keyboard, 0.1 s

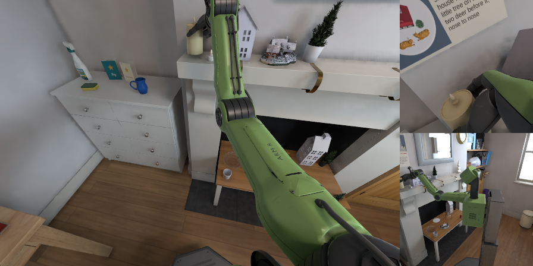R -14 114 691, -68 50 54, 62 0 78, 61, tips 15 7 125, 23 84 125, 6 83 125, -10 44 55. Base. Head -14 45. Camera 951, 0 70 71, 100 0 0

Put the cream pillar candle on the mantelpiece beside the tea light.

> d1 f4 x15
